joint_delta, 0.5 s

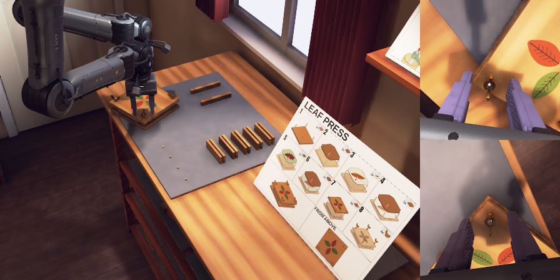R joints -16 11 -35 103 2 -84 -40, 255 -83 79, 0 0 -100, -97 26 1, 45. L joints -10 -6 -29 90 60 -78 106, 318 97 70, 1 0 -100, -67 -74 -1, 46. Torso joints 765. Base. Camera -77 -1310 1024, 32 69 -65, 91 -42 1

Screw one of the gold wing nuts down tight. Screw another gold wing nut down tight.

R501497490485550514564460 L500500499500500500500460 B500500500
